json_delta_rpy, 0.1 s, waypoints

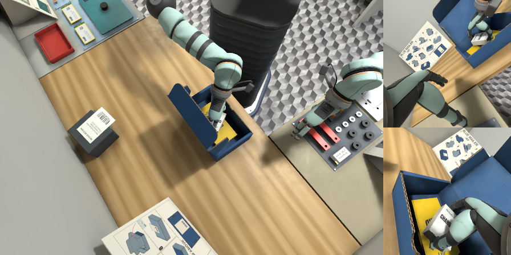R 527 39 56, 1 0 -100, 100 -4 1, 66, tips 12 0 105, 17 79 106, 3 79 105. L 464 299 132, 0 -1 -100, -94 35 0, 80, tips 13 7 104, 18 -86 105, 4 -86 105. Base. Camera 809 114 841, -27 -17 -95, -40 92 -5

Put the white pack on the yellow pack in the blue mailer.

{"right": {"position": {"x": 0.9, "y": -0.4, "z": -11.7}, "rotation": {"roll": 0.1, "pitch": -0.1, "yaw": 0.1}, "grip": 0.64, "thumb": {"thumb_x": 1.6, "thumb_y": 22.0, "thumb_z": -1.1}, "index": {"index_x": -0.4, "index_y": -13.7, "index_z": 0.8}, "middle": {"middle_x": 0.2, "middle_y": -7.7, "middle_z": -0.1}}, "left": {"position": {"x": 0.1, "y": 0.3, "z": -0.2}, "grip": 1.00, "thumb": {"thumb_x": -0.1, "thumb_y": 0.7, "thumb_z": 0.1}, "index": {"index_x": 0.0, "index_y": 0.0, "index_z": 0.2}, "middle": {"middle_x": 0.0, "middle_y": -0.1, "middle_z": 0.0}}, "base": {"forward": -0.1, "left": -0.2, "turn_left": 0.0}}
